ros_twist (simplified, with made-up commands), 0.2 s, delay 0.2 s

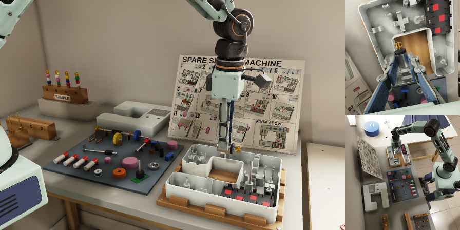R 495 -257 120, 0 1 -100, -97 -26 -1, 26. Base. Camera -104 -544 449, 74 56 -37, 60 -80 -2

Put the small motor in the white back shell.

twist: {linear: {x: 0.012, y: -0.129, z: -0.024}, angular: {x: 0.00, y: 0.00, z: 0.00}}
gripper: {position: 0.015}
cmd_vel: {linear: {x: 0.000, y: 0.000}, angular: {z: 0.00}}
